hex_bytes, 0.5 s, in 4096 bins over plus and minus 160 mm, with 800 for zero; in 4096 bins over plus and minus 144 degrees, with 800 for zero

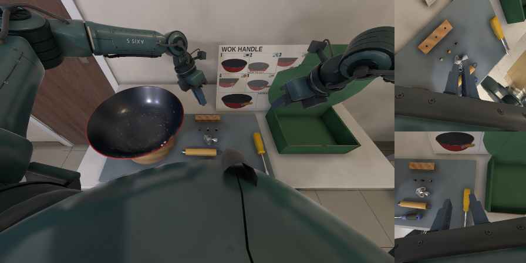R 260 310 322, -11 91 41, 96 0 27, 34. L 19 380 406, 41 90 -17, 53 -38 -76, 8. Base. Head 12 55. Camera 1365, 0 82 57, 100 0 0

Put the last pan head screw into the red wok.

800800800800800800B192D39994FE6EC8A1988FFF800800800800800
